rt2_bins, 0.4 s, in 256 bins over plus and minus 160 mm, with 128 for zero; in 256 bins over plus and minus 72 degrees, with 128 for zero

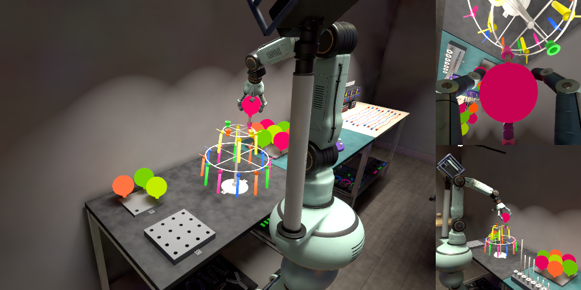R 398 -152 1207, 30 -35 -89, 95 17 26, 84, tips 0 -50 147, 44 24 147, -43 25 147. Base. Camera -385 866 1579, 63 -65 -42, -70 -71 4

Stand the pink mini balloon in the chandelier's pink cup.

0 128 128 119 128 128 128 131 128 128 128 128 128 128 128 128 128 128 128 128
